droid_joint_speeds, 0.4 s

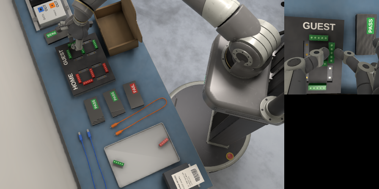R joints 27 72 24 76 -22 22 39, 773 -71 77, 34 19 -92, 60 -79 5, 9, tips 0 -17 175, 30 96 176, 0 15 178, -30 106 171. Torso joints 944. Camera 285 505 1365, 8 -30 -95, -97 -25 0

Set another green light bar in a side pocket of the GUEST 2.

[0.00, 0.04, 0.00, -0.02, 0.01, -0.04, 0.00, 1.00, 0.000, 0.000, 0.000, 0.000, 0.000, 0.000, 0.000, 0.000, 0.000, 0.000, 0.000, 0.000, 0.000]
